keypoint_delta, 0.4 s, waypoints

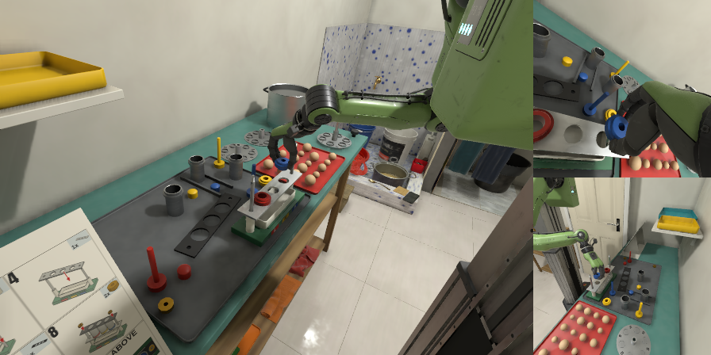R 76 390 689, 10 99 8, -63 0 78, 40, tips 15 18 124, 24 73 126, 6 72 125, -10 43 56. Base. Camera 545, 4 55 84, 100 -7 0

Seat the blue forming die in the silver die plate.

R510525500491500517502499487t502524495i499487497m500488496r500500500 B500500500
